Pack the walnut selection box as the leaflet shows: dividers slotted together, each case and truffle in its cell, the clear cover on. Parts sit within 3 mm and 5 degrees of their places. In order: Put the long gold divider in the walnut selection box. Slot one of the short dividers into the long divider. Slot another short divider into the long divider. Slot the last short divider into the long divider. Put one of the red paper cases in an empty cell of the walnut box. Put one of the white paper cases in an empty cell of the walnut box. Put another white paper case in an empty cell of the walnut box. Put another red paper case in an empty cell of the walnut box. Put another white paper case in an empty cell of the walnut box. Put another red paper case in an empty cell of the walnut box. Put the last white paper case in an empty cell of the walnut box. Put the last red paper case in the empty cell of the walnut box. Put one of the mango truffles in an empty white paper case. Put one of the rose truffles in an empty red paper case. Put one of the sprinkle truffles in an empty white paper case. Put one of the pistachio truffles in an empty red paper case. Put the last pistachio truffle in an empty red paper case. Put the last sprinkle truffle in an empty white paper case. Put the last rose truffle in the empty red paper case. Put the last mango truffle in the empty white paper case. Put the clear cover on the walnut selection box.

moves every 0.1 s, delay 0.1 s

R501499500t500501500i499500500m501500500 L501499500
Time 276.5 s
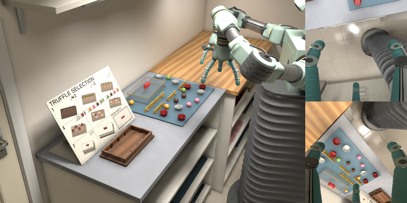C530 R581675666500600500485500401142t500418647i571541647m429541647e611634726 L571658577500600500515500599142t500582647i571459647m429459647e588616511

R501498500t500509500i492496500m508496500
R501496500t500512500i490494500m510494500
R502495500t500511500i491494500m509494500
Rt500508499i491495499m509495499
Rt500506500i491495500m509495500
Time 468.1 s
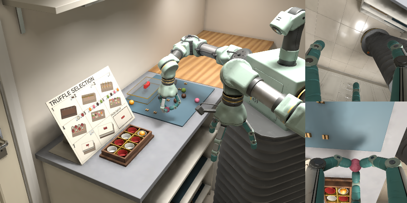C530 R514715600500600500556500417020t500480632i516508632m484509632e547654665 L556658459500600500459500591142t500582647i571459647m429459647e606616412

R455498442500511500500
R455498442500511501500
R456499442500512501500
R456499442500512501500
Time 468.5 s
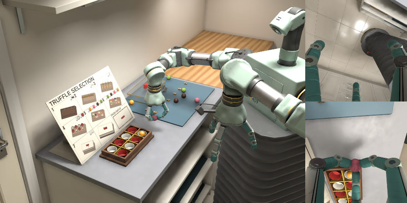C530 R498715581501600500545500411020t500480632i516508632m484509632e529663647 L556658459500600500459500591142t500582647i571459647m429459647e606616412

R456502443500511501500t500505498i494498497m504496497
R458506447500511501500t500505497i494497496m505495496
R467516458500509501500i493497496
R478524472500507501500
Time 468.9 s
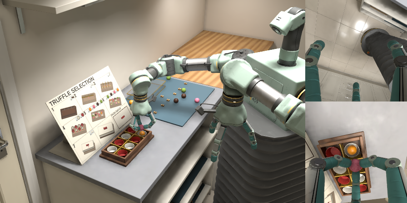C530 R484716562501600500533500406020t500480633i515508632m484509632e517666626 L556658459500600500459500591142t500582647i571459647m429459647e606616412

R489527486500504501500
R497524495
R500515499t500504498i496498498m503496498
hold
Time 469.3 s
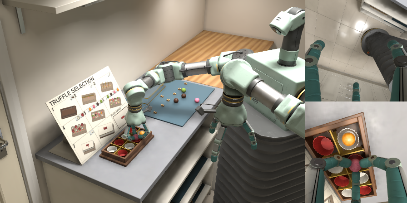C530 R479725557500600500529500404020t500480633i515508632m484509632e515671617 L556658459500600500459500591142t500582647i571459647m429459647e606616412

hold
Rt500504497
R501499500
hold
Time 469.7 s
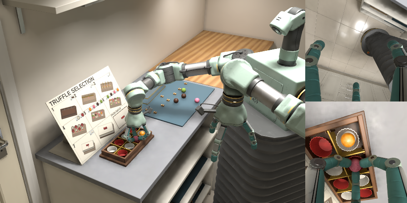C530 R479726557500600500529500404020t500480633i515508632m484508632e515672617 L556658459500600500459500591142t500582647i571459647m429459647e606616412

hold
hold
R501498501
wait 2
R502499501
Rt500503498i497498498m503498498
R502500501t500501499i499499499m501499499
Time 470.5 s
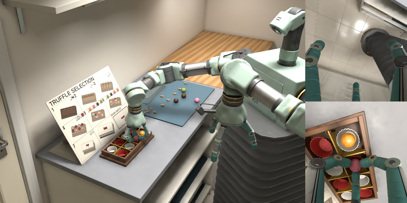C530 R479726557500600500529500404020t500480632i515508632m484508632e515672617 L556658459500600500459500591142t500582647i571459647m429459647e606616412

Rt500499500i501500500m499500500
Rt500498500i502501500m498501500
Rt500497500i503502500m497501500
Rm498501500
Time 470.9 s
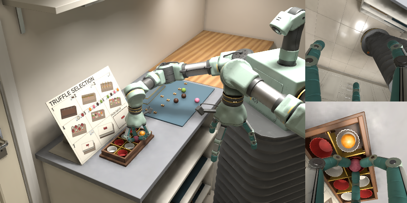C530 R479726557500600500529500404023t500479632i517508632m483509633e516672618 L556658459500600500459500591142t500582647i571459647m429459647e606616412

Rt500499500
hold
Rm499501500
hold
Rt500501500i500501500m501501500
Rt500504499i497500499m504499499
Rt500505498i494498497m507497497
Rt500506497i493497496m507496496
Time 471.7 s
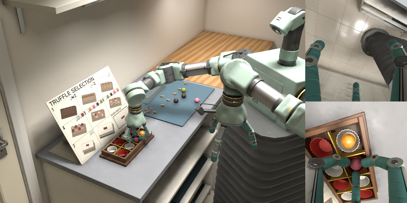C530 R479726557500600500529500404025t500478632i518510632m482510632e516672618 L556658459500600500459500591142t500582647i571459647m429459647e606616412

Rt500499501i502501501m498501501
Ri504502503
Rm495503503
hold
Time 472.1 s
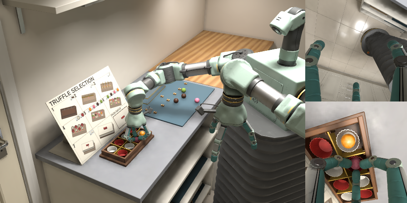C530 R480727557500600500529500404020t500481632i516509631m485509631e516672618 L556658459500600500459500591142t500582647i571459647m429459647e606616412

Ri501501501
Rt500498500i503502501m498501500
Ri504502501
Rt500499500i504502501
R501499500i503502501
Rt500501500i500501500m501500500
Rt500503499i497499499m503498499
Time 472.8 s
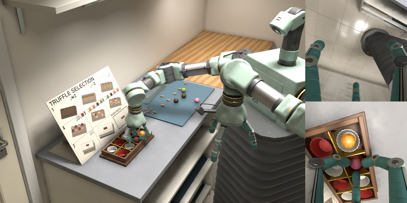C530 R479726557500600500529500404027t500478632i519511632m481511632e516672618 L556658459500600500459500591142t500582647i571459647m429459647e606616412

hold
Rm502499499
Rt500501500i498499500
Rt500501500i499499500
Rt500499501i501500501m499500501
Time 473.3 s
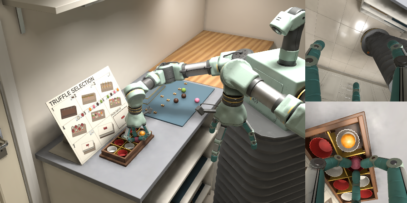C530 R479727557500600500529500404021t500481632i515509631m484509631e515672617 L556658459500600500459500591142t500582647i571459647m429459647e606616412

Rt500501500i499499500m502499500
Rt500502500i499499501m501499501
Ri498499500m501499500
Rt500501501i500500501m500500501
Rt500501500i498499499m502499499
Ri499499499
Rt500498500i501501500m499501500
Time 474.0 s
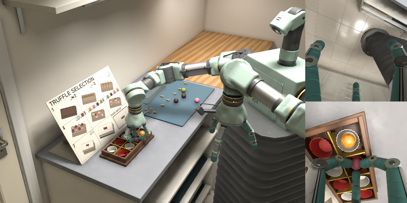C530 R479727557500600500529500404018t500483632i515508632m485509632e515672618 L556658459500600500459500591142t500582647i571459647m429459647e606616412

Rt500496500i504502500m496502500
Rt500495500i505503501m495503501
Rt500497500
hold
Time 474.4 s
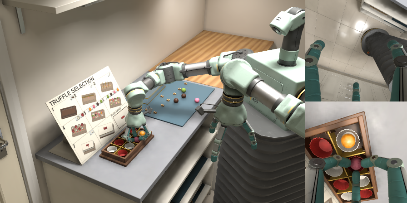C530 R479726557500600500529500404025t500479632i517510632m482510632e515672618 L556658459500600500459500591142t500582647i571459647m429459647e606616412

hold
Ri502501501
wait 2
R502486502
R505474507500498500500t500496500i506504501m495503501
R513469522500496500500
R522474538500493500500t500496500i503502500m497502500
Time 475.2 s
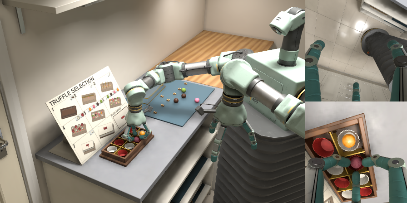C530 R480723558500600500529500404030t500477632i520512633m480511633e515670618 L556658459500600500459500591142t500582647i571459647m429459647e606616412

R529482552500492500500
R533489558500491500500
R534494560500491500500
R534496560500490500500
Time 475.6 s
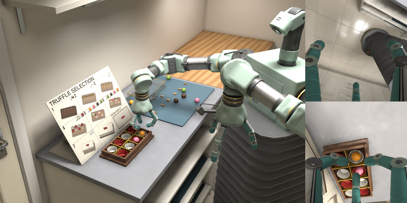C530 R487716572500600500537500407037t500473632i523514633m477513633e521665634 L556658459500600500459500591142t500582647i571459647m429459647e606616412

R533497559500491499500
R534497559500491499500
R534498559500491499500
R534498559500490500500
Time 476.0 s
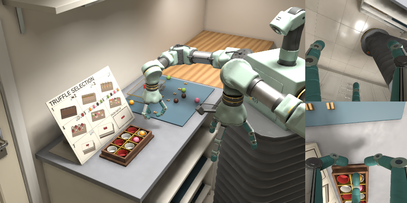C530 R498716592500600500547500411037t500473632i523514633m477513633e534661653 L556658459500600500459500591142t500582647i571459647m429459647e606616412

R534498559501490500500
R534498559501491500500
R534499559500491500500
R534500559500491500500
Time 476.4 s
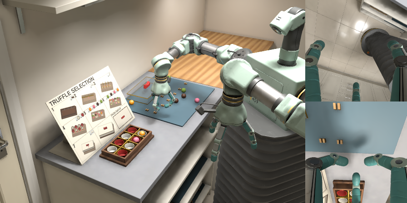C530 R509716612500600500556500417037t500473632i523514633m477513633e551650668 L556657459500600500459500591142t500582647i571459647m429459647e606616412

R534500559500491500500
R534500559500491500500e553460515
R533501558500491500500e551465511
R531503555500491500500
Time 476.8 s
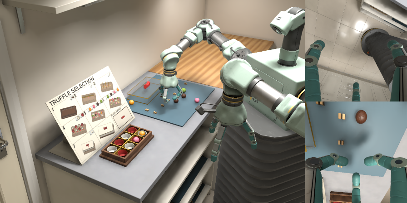C530 R520716631500600500565500424037t500473632i523514633m477513633e570635676 L556658459500600500459500591142t500582647i571459647m429459647e606616412

R527507547500492500500
R521509537500494500500
R514508522
R507504511
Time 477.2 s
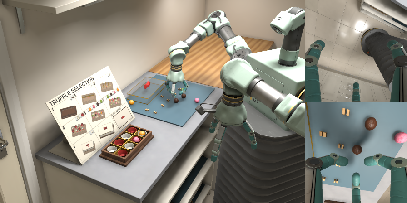C530 R529719648500600500572500430037t500473632i523514633m477513633e583626678 L556658459500600500459500591142t500582647i571459647m429459647e606616412

hold
R502499500501500500500
hold
hold
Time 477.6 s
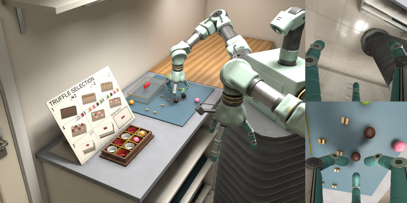C530 R530720651500600500572500431037t500473632i523514633m477513633e585625678 L556658459500600500459500591142t500582647i571459647m429459647e606616412

hold
R501510500500495500500
R501521500500492500500
R501527500500491500500
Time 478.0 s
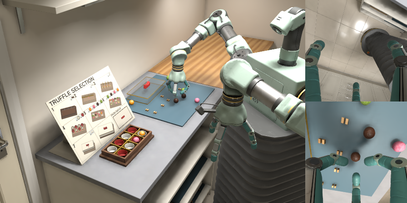C530 R530721651500600500573500432037t500473632i523514633m477513633e584626678 L556658459500600500459500591142t500582647i571459647m429459647e606616412

R501525500
R501516500
hold
hold
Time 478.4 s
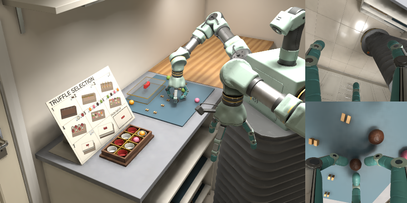C530 R530729651500600500578500438037t500473632i523514633m477513633e580629678 L556658459500600500459500591142t500582647i571459647m429459647e606616412

Rt500505500i496497499m504498500
Rt500506500m504497500
Ri495497500m504497500
Rt500503500i496498500m504497500
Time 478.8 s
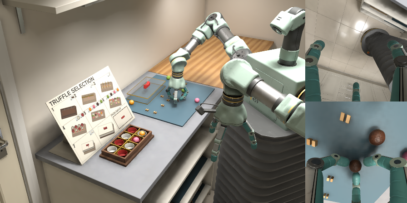C530 R530730651500600500578500438031t500477632i521512632m480512633e580629678 L556658459500600500459500591142t500582647i571459647m429459647e606616412

Rt500502500i496498500m504498500
Rt500503500i496498500m505498500
Rt500498500i496498500m499500500
Rt500499500i499500500m501499500
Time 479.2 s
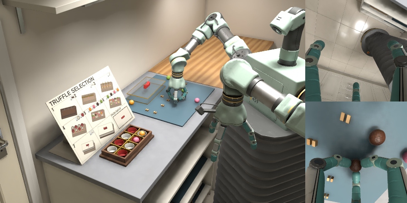C530 R530730651500600500578500438022t500480633i516509633m484510633e580629678 L556658459500600500459500591142t500582647i571459647m429459647e606616412

Rt500502499i497499498m504498498
Rt500505498i495497496m507496496
Rt500503498i496498497m505497497
Rt500503498i495497497m505497497
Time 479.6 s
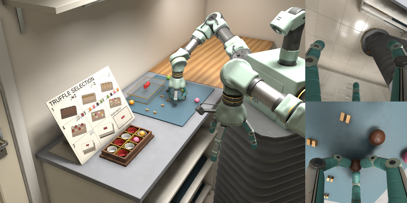C530 R530730651500600500578500438021t500480633i515509632m484509633e580629678 L556658459500600500459500591142t500582647i571459647m429459647e606616412

Ri495498497
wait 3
R502498499
hold
hold
R501499499
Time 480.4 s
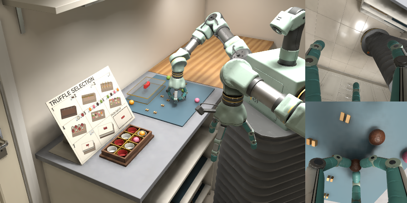C530 R530730651500600500578500438021t500480632i516508632m485509633e580629678 L556658459500600500459500591142t500582647i571459647m429459647e606616412

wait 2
R501492500
R501484500
R501473500
R502468499
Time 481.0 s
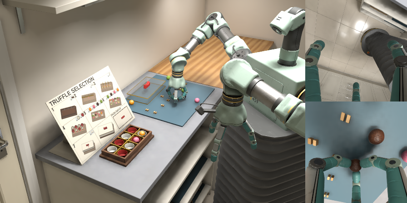C530 R530728651500600500578500438021t500480632i516508632m485509633e581628678 L556658459500600500459500591142t500582647i571459647m429459647e606616412

R502474499
hold
hold
hold
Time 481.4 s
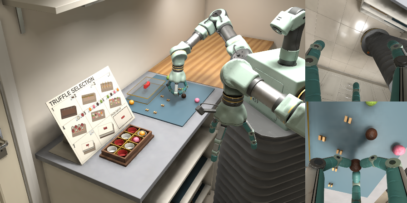C530 R530720651500600500578500438021t500480632i516508632m485509633e584625678 L556658459500600500459500591142t500582647i571459647m429459647e606616412

hold
hold
R495492487500502500500i495499497m504496497
R487487473500504500500e484513500
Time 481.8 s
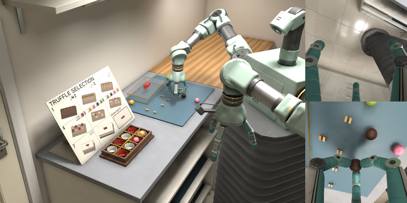C530 R530720651500600500578500438021t500480632i516508632m485509633e584625678 L556658459500600500459500591142t500582647i571459647m429459647e606616412

R478486456500507500500
R471489445500509500500
R467492438500510500500
R466494435500511500500
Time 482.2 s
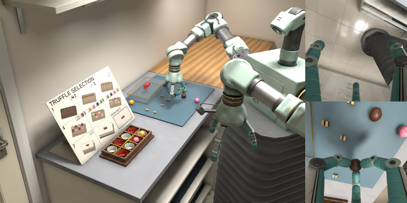C530 R524717639500600500574500433021t500480632i515509632m484509633e577630677 L556658459500600500459500591142t500582647i571459647m429459647e606616413

R466495435500511500500
R467496435500511500500
R467496434500510500500
R467497434500510501500e439547458
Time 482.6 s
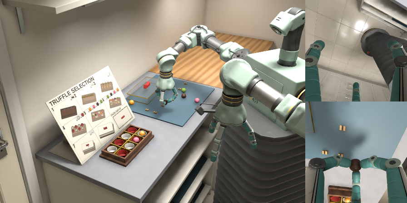C530 R512715618501600500565500424021t500480632i515509632m484509633e557646671 L556658459500600500459500591142t500582647i571459647m429459647e606616413

R466497434500510501500
R466497434500511501500
R466497434500511500500
R466498434500511500500
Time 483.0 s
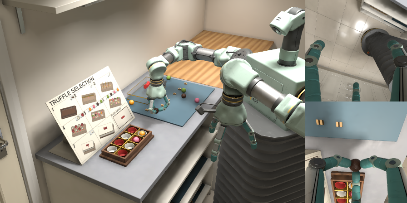C530 R501715596500600500556500417021t500480632i515509632m484509633e537660656 L556658459500600500459500591142t500582647i571459647m429459647e606616413

R466498434500510500500
R466498434500510501500
R466498435500510501500
R467500435500511501500e468499432
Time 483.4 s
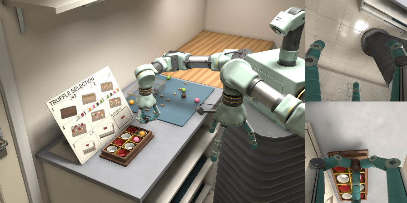C530 R489715575501600500545500411021t500480632i515509632m484509633e522666636 L556658459500600500459500591142t500582647i571459647m429459647e606616412

R467503436500510501500e473496433
R469507439500510501500t500504498i496497498m505496497e477493433
R475515452500508501500t500505497i495497497m505496496e485501444
R483522467500506501500t500506497i494496497m506495496e493509459
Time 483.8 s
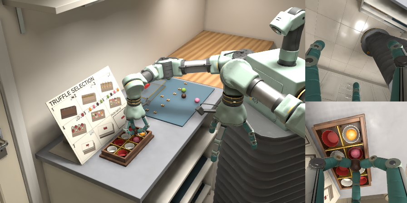C530 R478716553501600501534500406021t500480632i515509632m485509633e512665614 L556658459500600500459500591142t500582647i571459647m429459647e606616412

R492526484499504501500e499515478
R498524494
R500516499t500504498i496498498m503497498
hold
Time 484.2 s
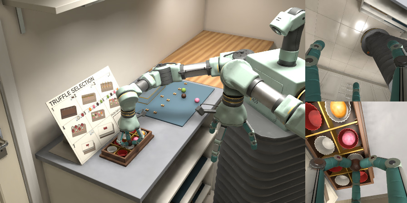C530 R473724545500600500528500404020t500480632i515508632m485509632e511668604 L556658459500600500459500591142t500582647i571459647m429459647e606616412

hold
hold
hold
hold
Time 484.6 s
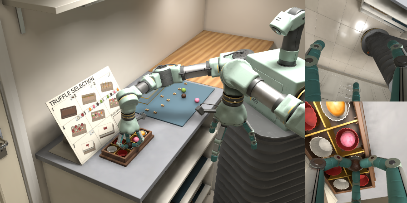C530 R473726544500600500528500404020t500480632i515508632m485509632e511669604 L556658459500600500459500591142t500582647i571459647m429459647e606616412

hold
hold
R501499502
hold
hold
R501498501
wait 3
R502499501t500503498i496499498m502497498
